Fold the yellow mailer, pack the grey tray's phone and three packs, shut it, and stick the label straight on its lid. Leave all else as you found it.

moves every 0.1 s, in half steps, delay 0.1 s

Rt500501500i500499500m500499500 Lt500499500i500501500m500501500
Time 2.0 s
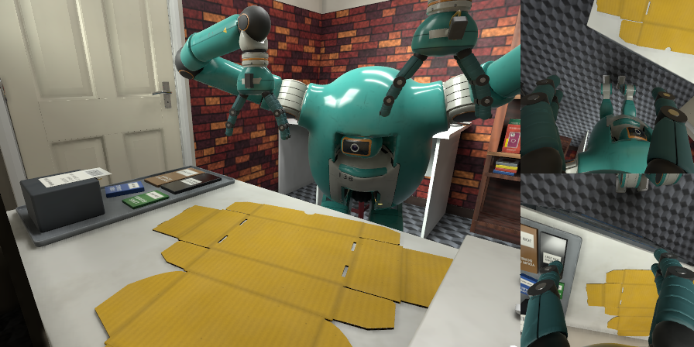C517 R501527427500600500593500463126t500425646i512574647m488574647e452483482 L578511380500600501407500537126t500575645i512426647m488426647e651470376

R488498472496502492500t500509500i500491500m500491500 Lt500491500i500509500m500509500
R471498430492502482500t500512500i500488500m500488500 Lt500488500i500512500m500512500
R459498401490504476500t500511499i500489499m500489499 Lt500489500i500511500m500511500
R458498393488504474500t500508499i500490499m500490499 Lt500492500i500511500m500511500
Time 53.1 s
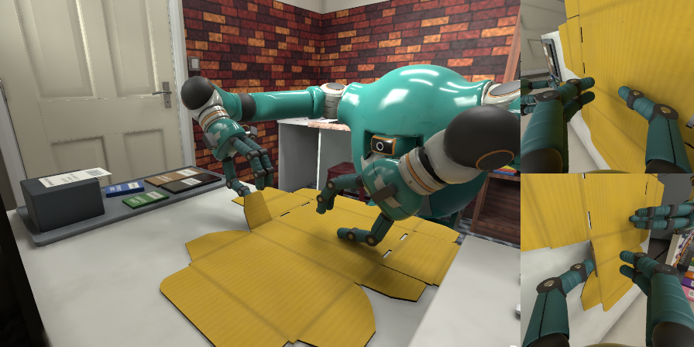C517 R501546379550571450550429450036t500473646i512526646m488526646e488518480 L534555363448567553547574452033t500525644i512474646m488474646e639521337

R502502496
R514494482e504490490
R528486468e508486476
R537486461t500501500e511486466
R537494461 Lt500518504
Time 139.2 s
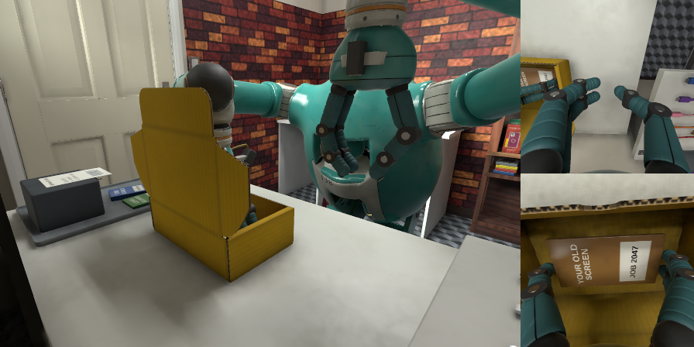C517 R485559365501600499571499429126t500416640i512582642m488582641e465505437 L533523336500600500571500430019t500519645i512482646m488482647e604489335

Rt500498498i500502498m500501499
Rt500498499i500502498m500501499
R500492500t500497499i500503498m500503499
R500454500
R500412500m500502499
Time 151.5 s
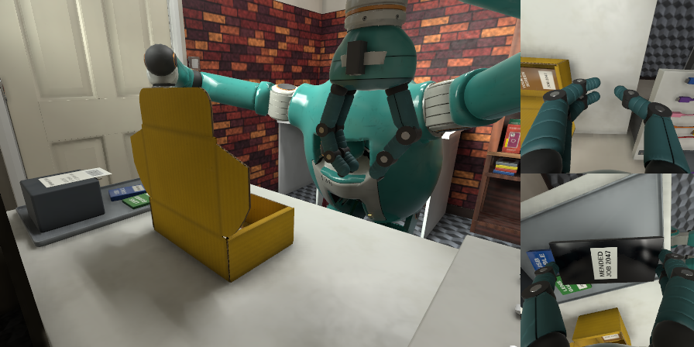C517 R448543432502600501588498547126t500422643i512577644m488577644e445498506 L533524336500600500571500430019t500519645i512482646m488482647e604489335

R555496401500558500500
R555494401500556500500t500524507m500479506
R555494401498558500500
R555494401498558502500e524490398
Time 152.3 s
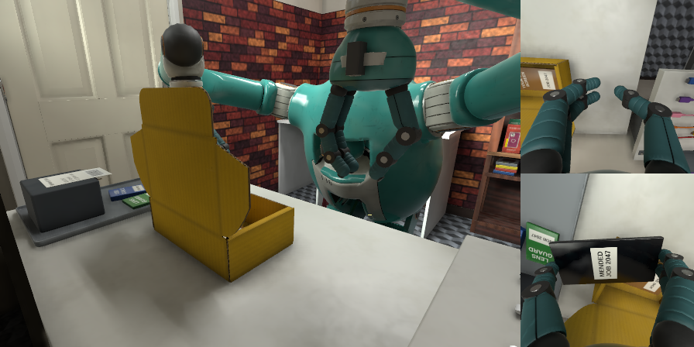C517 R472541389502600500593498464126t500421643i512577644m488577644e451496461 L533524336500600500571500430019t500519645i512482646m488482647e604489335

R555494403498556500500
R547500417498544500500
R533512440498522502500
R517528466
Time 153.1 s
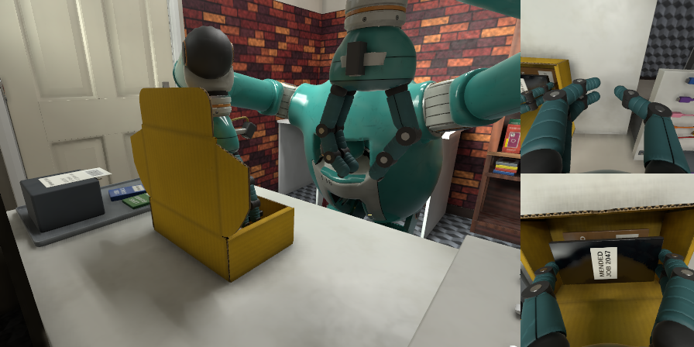C517 R485549365501600499571499429126t500421643i512577644m488577644e466499438 L533524336500600500571500430019t500519645i512482646m488482647e604489335

R500540500
R500524500t500512505i500490504m500490504
R500510500t500501500i500500501m500500501
Rt500499500i500502499m500502499
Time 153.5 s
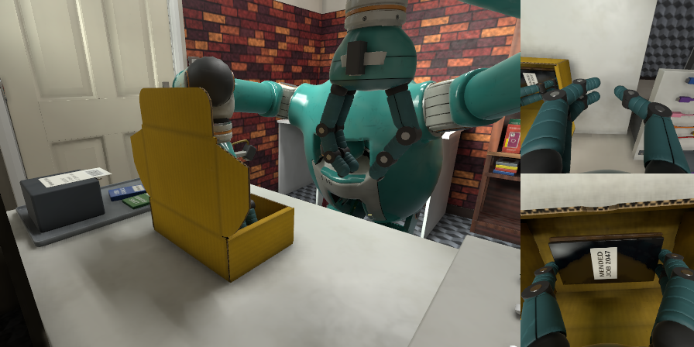C517 R485557365501600499571498430126t500421643i512577644m488577644e465504438 L533524336500600500571500430019t500519645i512482646m488482647e604489335

R500502500500500498500t500498499i500503498m500503498
R500502500t500497499i500503497m500503497
Rt500494495i500505496m500505496
Rt500496498i500504498m500504498
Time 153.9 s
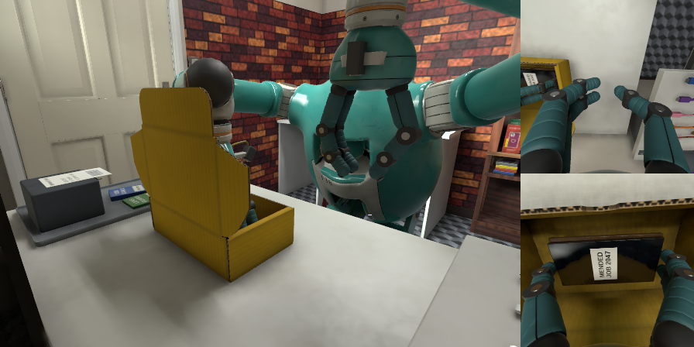C517 R485558365501600499571498430126t500418642i512580642m488580642e465504438 L533524336500600500571500430019t500519645i512482646m488482647e604489335

Rt500499499i500501500m500502500
R500476500i500500501
R500432500t500501500
R500396500e516440496
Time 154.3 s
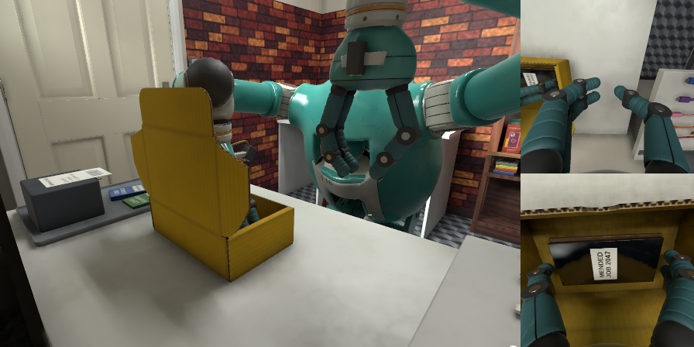C517 R485556365501600499571498430126t500415639i512584641m488584641e465503438 L533524336500600500571500430019t500519645i512482646m488482647e604489335

R500388500
R500414500i500500499
R500460500
hold
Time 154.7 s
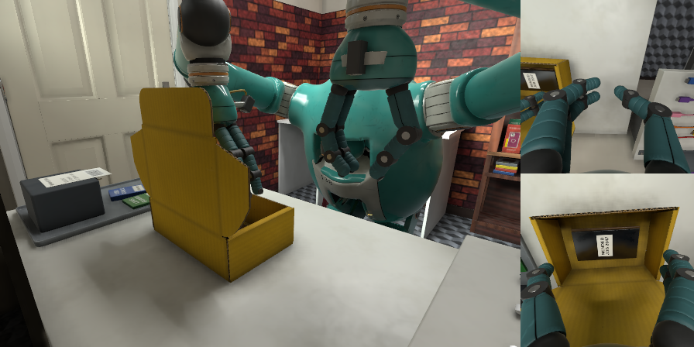C517 R485535365501600498571498430126t500415639i512583641m488584641e469492437 L533523336500600500571500430019t500519645i512482646m488482647e604489335

Ri500501500
hold
R484504520t500504503i500494505m500494504
R455512555502500502500i500495503
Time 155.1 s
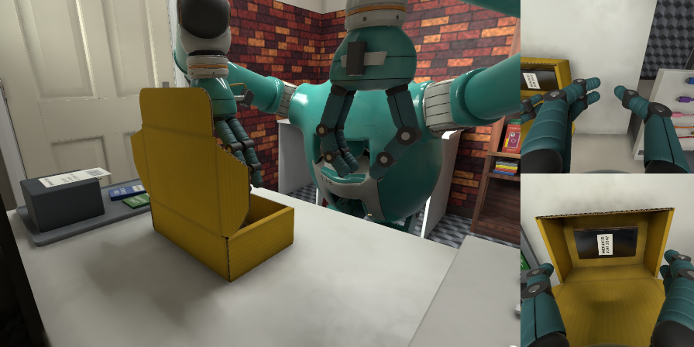C517 R484534366501600499571498430126t500416640i512583641m488583642e468492439 L533524336500600500571500430019t500519645i512482646m488482647e604489335

R433516583504500502500t500504503i500493504m500493504
R427518591504500502500t500505503i500495503e437506587
R427518591504500502500t500505503e445504587
R427518589504500504500t500503501i500497501m500496501e453506589
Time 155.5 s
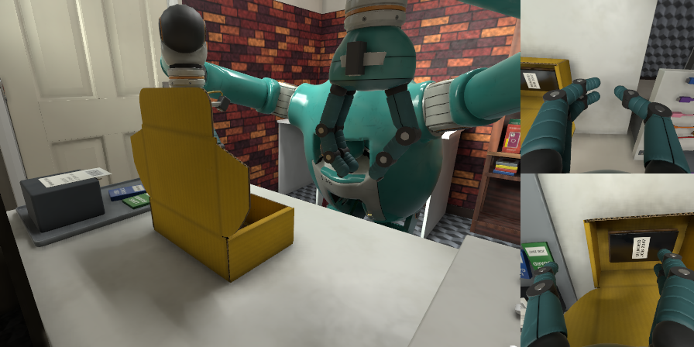C517 R471538382499600500571501430126t500421643i512577645m488576646e457493451 L533524336500600500571500430019t500519645i512482646m488482647e604489335

R427516589t500507503i500493503m500493503e461506585
R427518589504500502500t500501500i500500499m500501500
R427518589504500502500i500502499m500502499
R427518587504500502500
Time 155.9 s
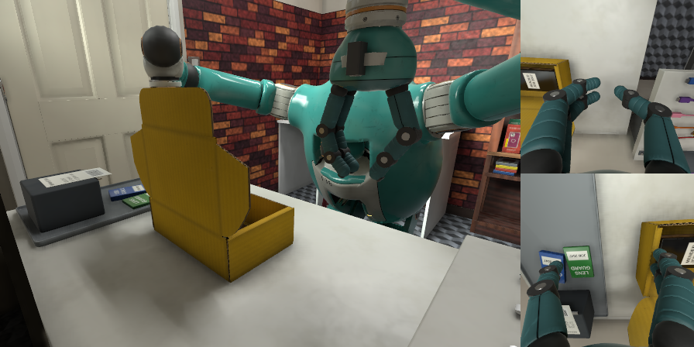C517 R455541401497600502571504430126t500425645i512573647m488574647e448495471 L533524336500600500571500430019t500519645i512482646m488482647e604490335

R421520583504502504500
R415524571506500504500e493502566
R405530549506500504500m500501500
R398536518506500504500
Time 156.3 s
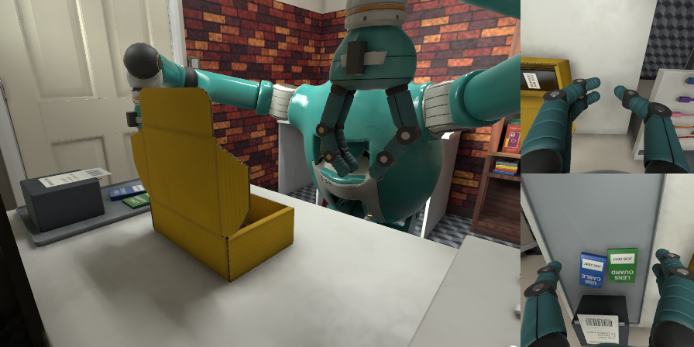C517 R437546418495600505571507430126t500424644i512576646m488575646e445497488 L533523336500600500571500430019t500519645i512482646m488482647e604490335

R418532501506500504500
R460516497
hold
hold
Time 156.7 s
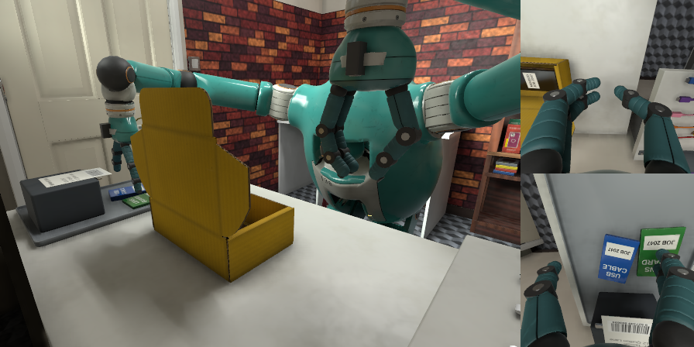C517 R423551419493599508571511430126t500424644i512576646m488576646e444500487 L533524336500600500571500430019t500519645i512482646m488482647e604490335

hold
hold
R502510498
R504522496
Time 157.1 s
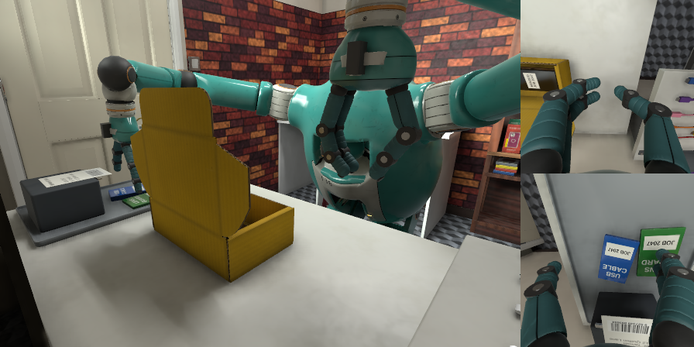C517 R423551419493599508571511430126t500424644i512576646m488576646e444500487 L533524336500600500571500430019t500519645i512482646m488482647e604490335

R506526496
R506524498
R518516512
R532514528
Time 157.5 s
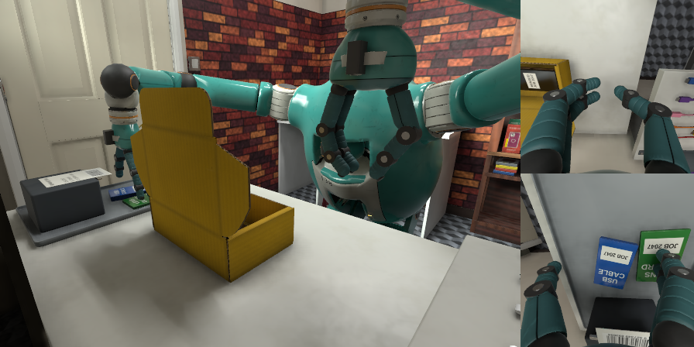C517 R425555418493600507570510430126t500424644i512576645m488576645e444501487 L533523336500600500571500430019t500519645i512482646m488482647e604490335

R537512539i500498501m500498501
R537510541504500502500
R535510541i500496502m500496502
R533510543m500495502e503490534
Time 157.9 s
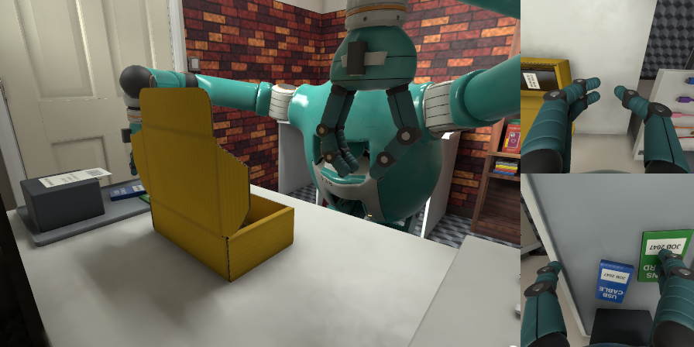C517 R432556425493600505570509429126t500424644i512578645m488578645e444501496 L533524336500600500571500430019t500519645i512482646m488482647e604490335

R523508546i500495502
R509508550i500494502m500494502
R495510552i500494502
R485508554i500493503m500494502
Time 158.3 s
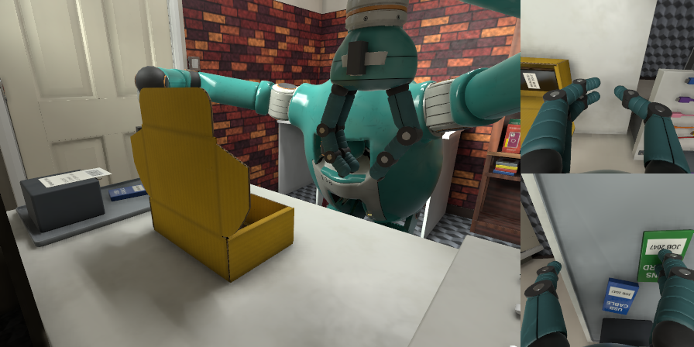C517 R436556434493600505570509429126t500424644i512578644m488578645e445499505 L533524336500600500571500430019t500519645i512482646m488482647e604489335

R475508550
R467508546i500492503m500493502
R463508541i500492503m500493503
R463504537m500493503
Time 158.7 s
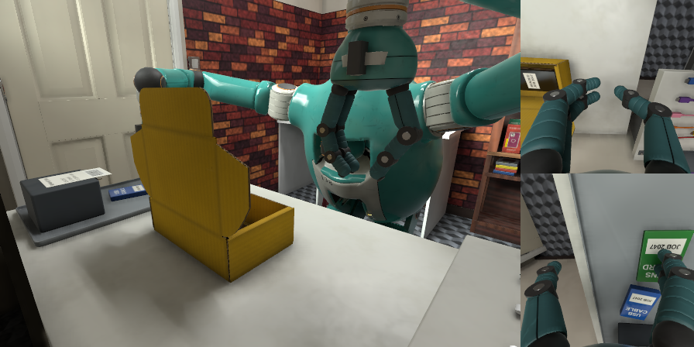C517 R431556444493600506570509429126t500424644i512577645m488576645e447498514 L533524336500600500571500430019t500519645i512482646m488482647e604489335

R476480526i500492503
R490456512i500493503m500494503
R500462502i500500501m500500501
Ri500504499m500504499
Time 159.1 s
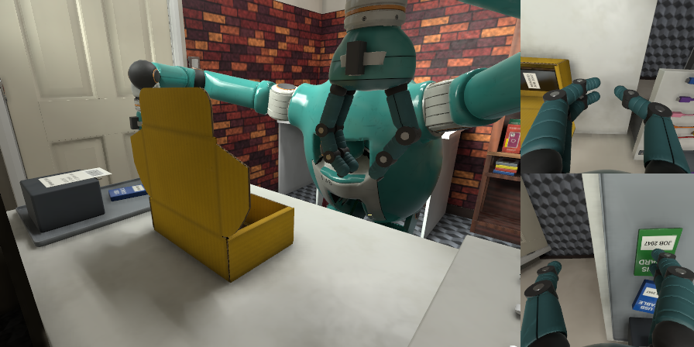C517 R427550448493599507570510429126t500424644i512570648m488571648e448497517 L533523336500600500571500430019t500519645i512482646m488482647e604489335

R500498500i500505498m500504498
hold
hold
hold
R495498454496508498500t500511501i500491501m500492501
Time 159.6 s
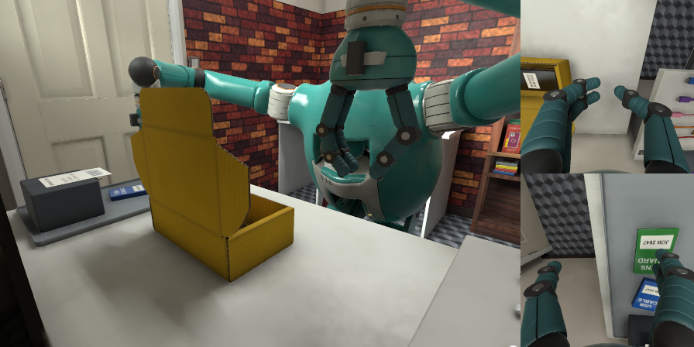C517 R427549448492599508570511430126t500424644i512575646m488575646e448496517 L533523336500600500571500430019t500519645i512482646m488482647e604489335

R491496406492518494500t500514501i500488501m500489501e479506418
R492496386492520492500t500513500i500488500m500487500e481504402
R492498390492520494500t500508500i500489500m500489500
R493516402492520496500t500506500i500489500m500489500
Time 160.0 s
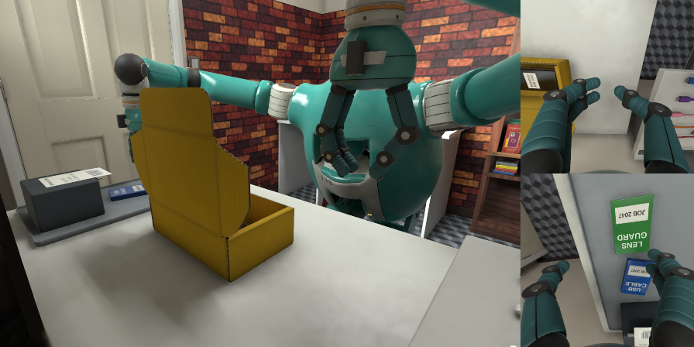C517 R425548432497600504563505423109t500437646i512563647m488564647e445497502 L533524336500600500571500430019t500519645i512482646m488482647e604489335

R493530420492516496500t500505500i500489500m500489500
R495524452494510498500t500505500i500489500m500489500
Rt500506500i500489500m500489500
R500500500t500507500i500490500m500490500
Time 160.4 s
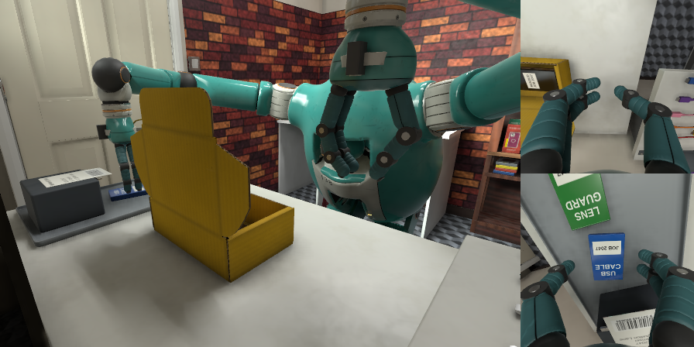C517 R424553415501600500554500416089t500444646i512550647m488550647e444501487 L533524336500600500571500430019t500519645i512482646m488482647e604489335

Rt500508500i500496500m500495500
Rt500509500i500497500m500497500
Rt500498500i500499500
Rt500503500i500493499m500493499
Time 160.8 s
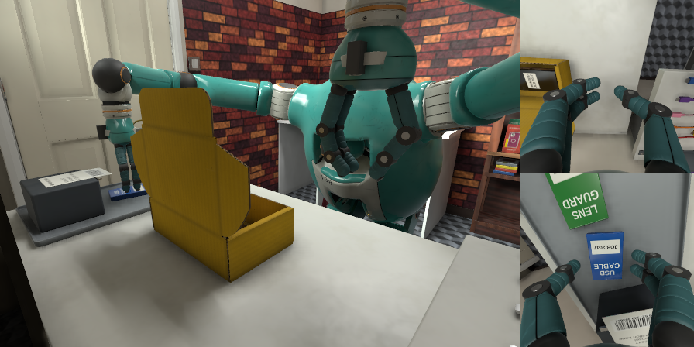C517 R424553415500600499553499415072t500453646i512542647m488542647e444501488 L533524336500600500571500430019t500519645i512482646m488482647e604489335

Rt500502500i500499500m500499500
Rt500505500
Rt500501500i500501500m500501500
R498502500i500501500m500501500
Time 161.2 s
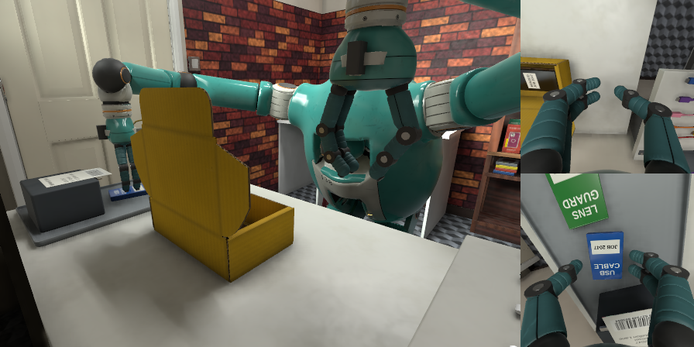C517 R424553415500600499553499415067t500456646i512540647m488540647e444501488 L533524336500600500571500430019t500519645i512482646m488482647e604489335

R494506502t500502500
R494506502
hold
hold
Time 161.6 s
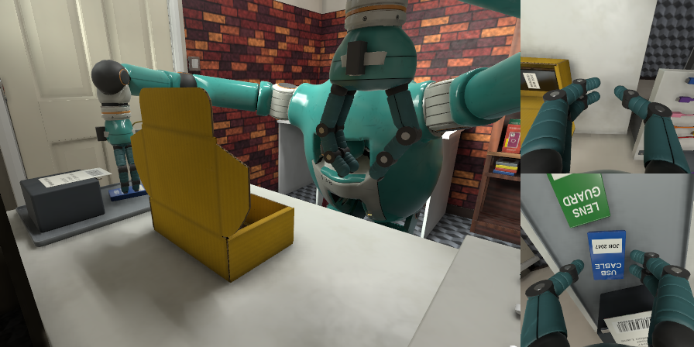C517 R423553415500600499553499415065t500457646i512540647m488540647e444501488 L533524336500600500571500430019t500519645i512482646m488482647e604489335

hold
R500506500
R500514500
R500520500
R500522500
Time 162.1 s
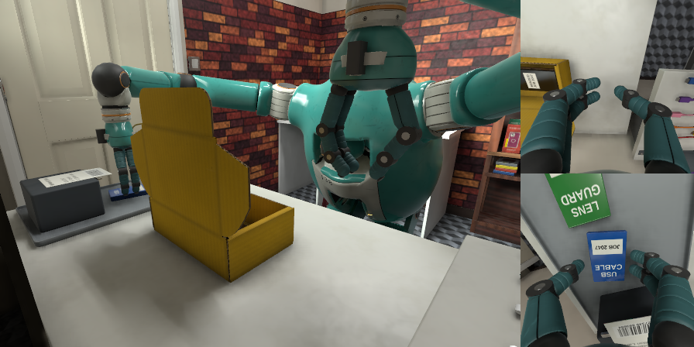C517 R423555415500600499553499415065t500458646i512540647m488540647e444502488 L533524336500600500571500430019t500519645i512482646m488482647e604489335

R500516500
R502510500
R502506500
R500508500t500502500i500498500m500498500
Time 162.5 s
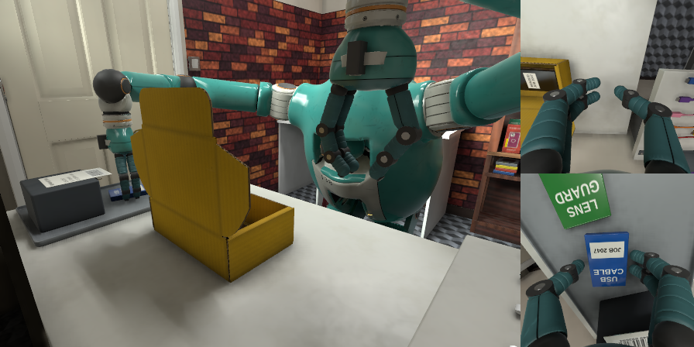C517 R423558415500600499553499415065t500458646i512540647m488540647e443503488 L533523336500600500571500430019t500519645i512482646m488482647e604489335

Rt500510500i500490500m500490500
Rt500512500i500488500m500488500
R500506502t500512500i500488500m500488500
Rt500502499i500499500m500499500
Rt500506498i500498499m500497499
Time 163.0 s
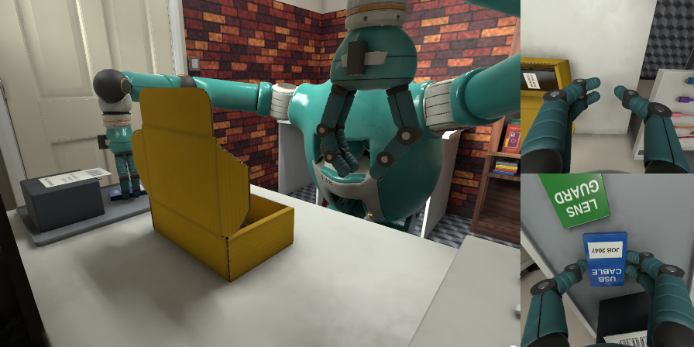C517 R423558415500600499553499415052t500463646i512533647m488532647e443503488 L533524336500600500571500430019t500519645i512482646m488482647e604489335

Rt500511497i500494498m500494498
Rt500513497i500492498m500492498
Rt500513498i500491499m500490499
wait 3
R500494502502502498500
R502474502
R514438498502500500500
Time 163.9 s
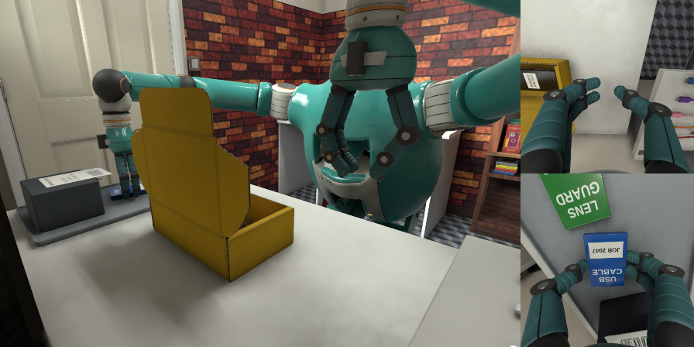C517 R423557415501600499553499415050t500465645i512533646m488532647e443503488 L533524336500600500571500430019t500519645i512482646m488482647e604489335

R534412497502496500500
R568426493500494500500
R596456485500492500500
R606478468500490500500e506482476
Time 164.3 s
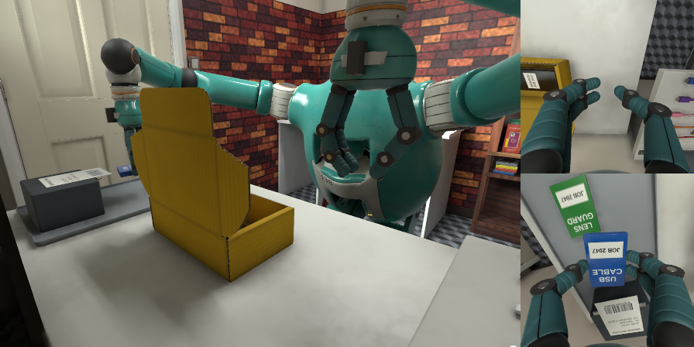C517 R434542414501600499555499417050t500465645i512533646m488532647e444498487 L533523336500600500571500430019t500519645i512482646m488482647e604489335

R603488446502490498500
R593496427502490498500
R585500415500490498500
R577504409498490500500
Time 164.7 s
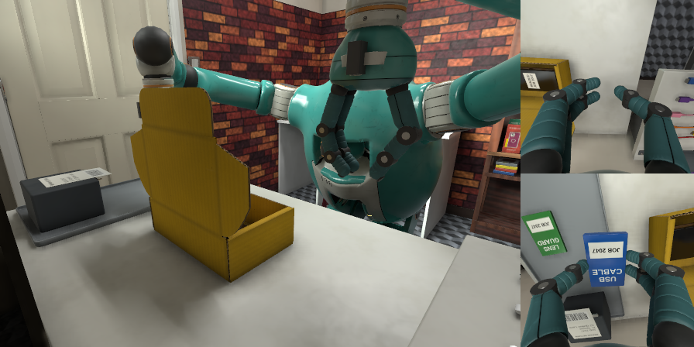C517 R455540402501600501562500421050t500465645i512533646m488532647e446496477 L533523336500600500571500430019t500519645i512482646m488482647e604490335

R573504407498492500500e535496403
R573504407500492500500e543496405
R573506407500492500500e551500405
R573510407498490500500e559500405
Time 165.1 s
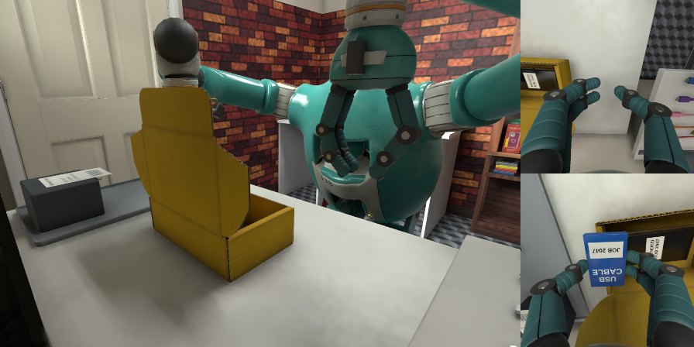C517 R472541382501600501566500425050t500465645i512533646m488532647e454496456 L533523336500600500571500430019t500519645i512482646m488482647e604489335

R569514413498490500500
R551540435
R529564462
R512560484
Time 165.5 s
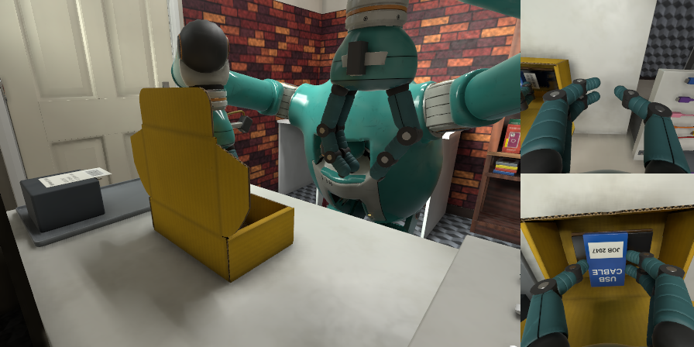C517 R484547366501600501570500429050t500465645i512533646m488532647e466498438 L533524336500600500571500430019t500519645i512482646m488482647e604489335

R504538496498498500500t500509499i500493499m500492499
R500518500t500503500i500497500m500497500
R498506502500500500500t500499500i500501500m500501500
Rt500498500i500502500m500503500
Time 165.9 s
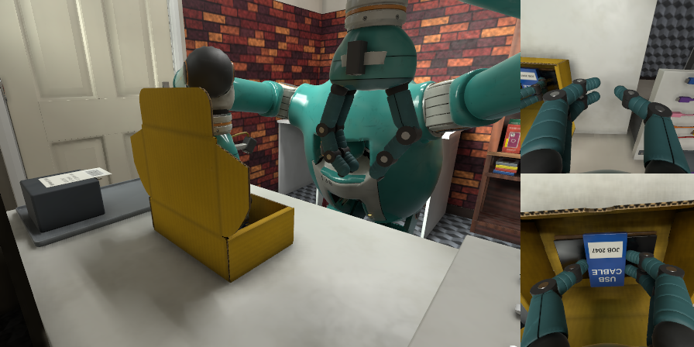C517 R485554364501600500571499429051t500464646i512533647m488532647e466503437 L533523336500600500571500430019t500519645i512482646m488482647e604489335

Rt500497500i500504500m500504500
Rt500497500i500505500m500505500
hold
R500504500t500497500i500504500m500505501
R500496500i500504500m500505501
R496454506m500505501
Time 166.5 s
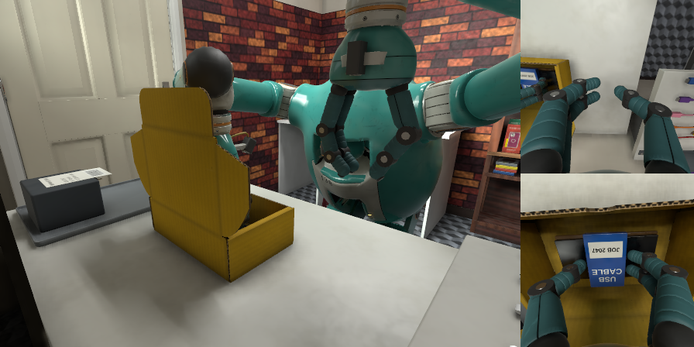C517 R485554365501600500571499429058t500460646i512537646m488535646e466503437 L533523336500600500571500430019t500519645i512482646m488482647e604489335

R490412514500502496500t500497500i500505500m500507500e500454510
R475420536498516480500t500489499i500511500m500512499e471468540
R459460559499532464500t500484499i500516500m500516499e441504571
R445486575499540454500t500487500m500513500e425524597
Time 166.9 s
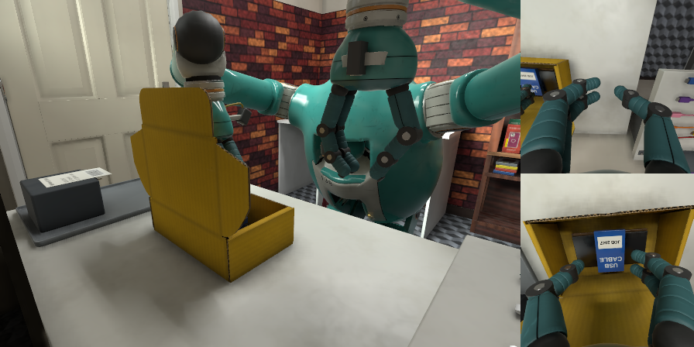C517 R483541368507600499567495426071t500456646i512544647m488544647e464497441 L534523336500600500571500430019t500519645i512482646m488482647e604489335

R441496583499542450500e426532613
R443500585497542450500
R443500587497542450500
R443498587497540452500
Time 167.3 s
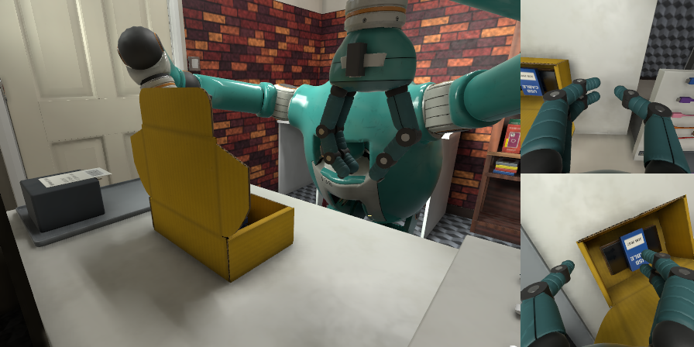C517 R472539385540591490536475410096t500443645i512556646m488556647e449503464 L533524336500600500571500430019t500519645i512482646m488482647e603490335

R443502587499540450500
R445502585499540450500e486522620
R443502587497542450500
R445500587497542452500
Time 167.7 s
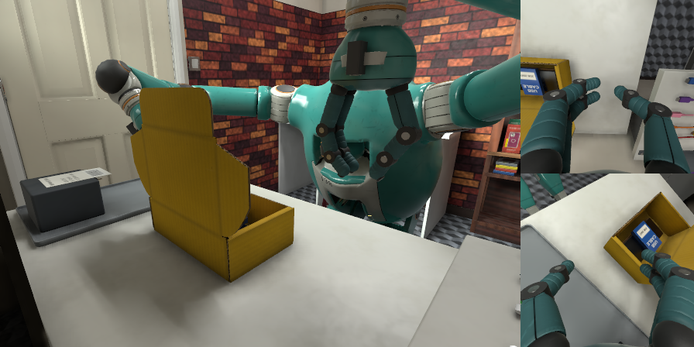C517 R460538403564572472496467406097t500443646i512556646m488557647e443510490 L533523336500600500571500430019t500519645i512482646m488482647e604490335

R447502587499540452500
R447500585497540452500
R449502581497540452500e525506590 Le502500500
R461508563499532462500e523528568
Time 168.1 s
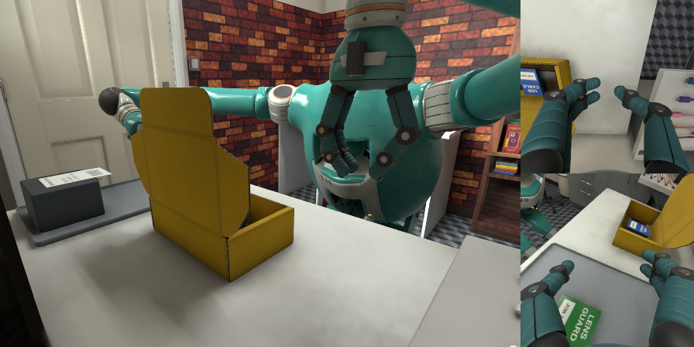C517 R448538421573546449457473414097t500443646i512556646m488557647e445512515 L533524336500600500571500430019t500519645i512482646m488482647e604489335

R475514542498520474500e517544546
R482516532498516478500e515552536
R484520530498516478500e516554532
R486556526500510486500e516574520
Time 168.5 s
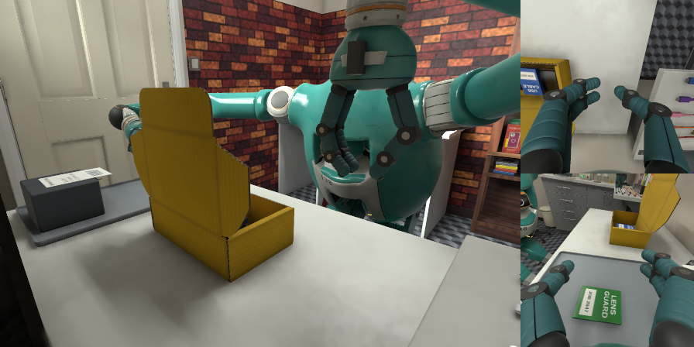C517 R442539432570528434436484425097t500443646i512556646m488557647e450519527 L533523336500600500571500430019t500519645i512482646m488482647e604489335

R490592518e514594502
R496572506e510574492
R500528500500500500500
R500502500
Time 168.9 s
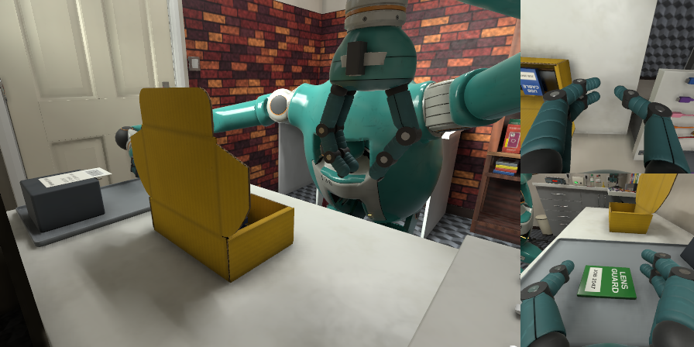C517 R439553436569523431431488428097t500443646i512556646m488557647e453536529 L533523336500600500571500430019t500519645i512482646m488482647e604489335

hold
R500502500
R500512500500502502500
R500524500500504502500
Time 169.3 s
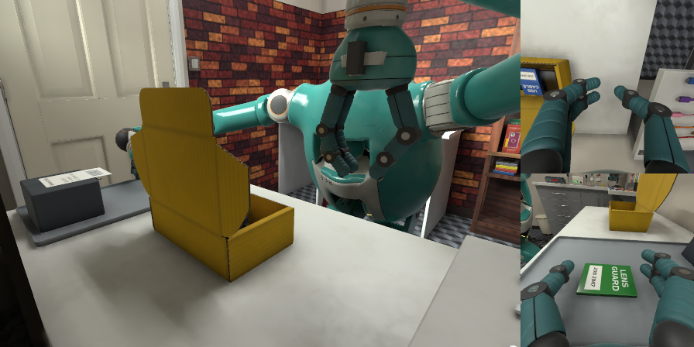C517 R439554436568524430431488429097t500443646i512556646m488557647e453536529 L533524336500600500571500430019t500519645i512482646m488482647e604489335

R500528500
R500526500
R500522500
R500520500
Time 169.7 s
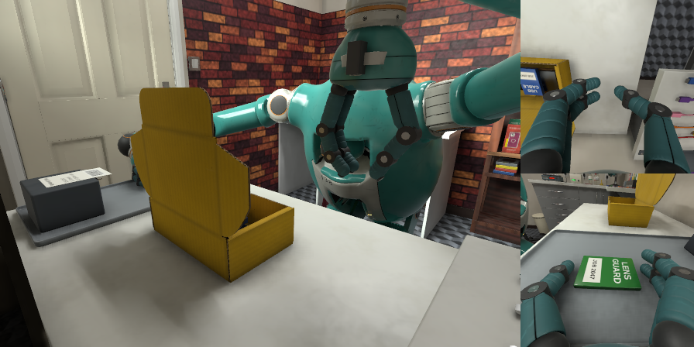C517 R439558436567523430430488429096t500443646i512556646m488557647e453538529 L533523336500600500571500430019t500519645i512482646m488482647e604489335

R500518500
R500514500t500499500
R500512500
R500510500
hold
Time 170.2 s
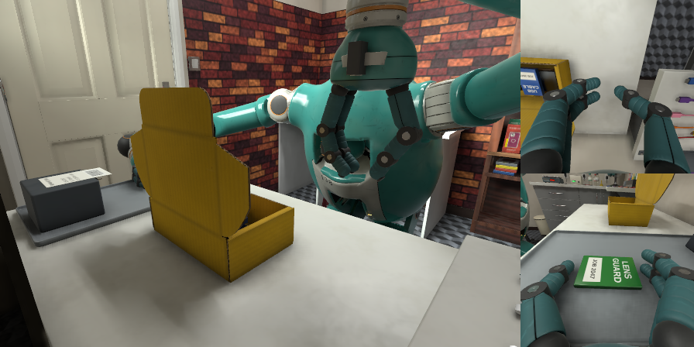C517 R439558436567523430430490429097t500443645i512556646m488557647e453539529 L533524336500600500571500430019t500519645i512482646m488482647e604489335

Rt500503500i500496500m500498499
Rt500512500i500488500m500489500
Ri500488500m500488500
Rt500511500i500495500m500490500
Rt500508500i500496500m500495500
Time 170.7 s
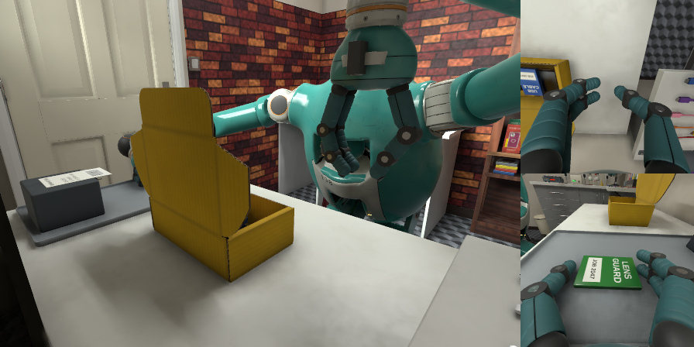C517 R439558436568523430430489429083t500448645i512547646m488549647e453539529 L533523336500600500571500430019t500519645i512482646m488482647e604489335

Rt500498500i500498500m500499500
Rt500502501i500495500m500496500
R498510500500500504500t500506501i500493500m500493500
R500512500t500507501m500492500
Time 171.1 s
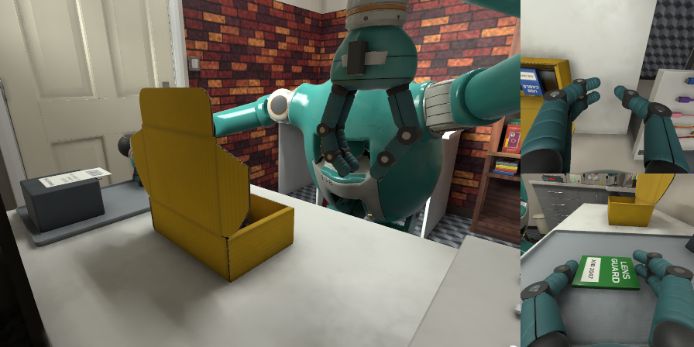C517 R439558436567523430430489429080t500449645i512543646m488548647e453539529 L533523336500600500571500430019t500519645i512482646m488482647e604489335

Rt500511500i500491500m500488500
Rt500512499
R498510500i500494499m500487499
Rt500512499i500496499
